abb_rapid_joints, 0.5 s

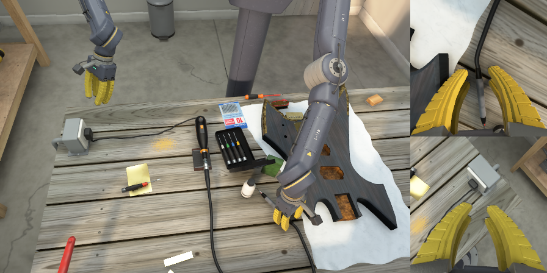R joints 78 64 -96 105 -150 78 55, 623 -472 159, 43 -20 -88, -42 -91 0, 29. L joints 66 9 -70 20 75 -81 -85, 808 295 9, 14 21 -97, 83 -56 0, 40. Camera 1156 57 903, -55 -11 -83, -27 96 4
T_ROB_R: MoveAbsJ [77.9,64.3,-96.4,104.8,-150.0,77.8,55.1], vmax, fine, tool0;
T_ROB_R: g_MoveTo 29.4;
T_ROB_L: MoveAbsJ [66.5,8.7,-70.1,20.2,75.4,-81.1,-85.2], vmax, fine, tool0;
T_ROB_L: g_MoveTo 40.5;

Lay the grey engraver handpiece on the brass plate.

T_ROB_R: MoveAbsJ [77.9,64.2,-96.4,104.7,-149.9,77.8,55.0], vmax, fine, tool0;
T_ROB_R: g_MoveTo 28.0;
T_ROB_L: MoveAbsJ [66.4,6.6,-70.3,15.2,74.8,-77.7,-88.4], vmax, fine, tool0;
T_ROB_L: g_MoveTo 3.8;
